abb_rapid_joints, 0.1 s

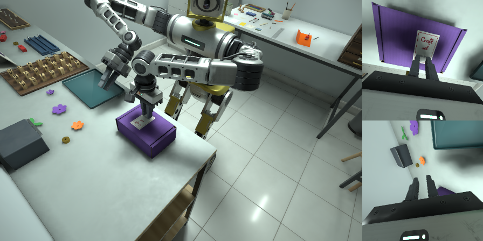R joints 118 49 -117 136 -135 73 11, 464 -161 122, 79 1 -61, -61 4 -79, 20. L joints 109 20 -103 92 -73 83 -114, 441 42 90, 0 0 -100, -6 -100 0, 15. Torso joints 325. Base. Camera 820 420 618, -59 -36 -72, -59 80 9
T_ROB_R: MoveAbsJ [117.9,48.7,-116.9,136.0,-135.5,73.2,10.8], vmax, fine, tool0;
T_ROB_R: g_MoveTo 20.4;
T_ROB_L: MoveAbsJ [108.7,19.5,-102.9,92.2,-72.7,83.4,-114.1], vmax, fine, tool0;
T_ROB_L: g_MoveTo 15.3;
Set_torso [325.3];
Set_base [0.0,0.0,0.0];

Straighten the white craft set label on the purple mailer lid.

T_ROB_R: MoveAbsJ [119.1,48.6,-116.2,135.8,-133.5,73.6,9.7], vmax, fine, tool0;
T_ROB_R: g_MoveTo 60.4;
T_ROB_L: MoveAbsJ [111.2,20.0,-102.2,90.5,-70.2,85.6,-116.1], vmax, fine, tool0;
T_ROB_L: g_MoveTo 55.3;
Set_torso [327.0];
Set_base [0.0,0.1,0.0];
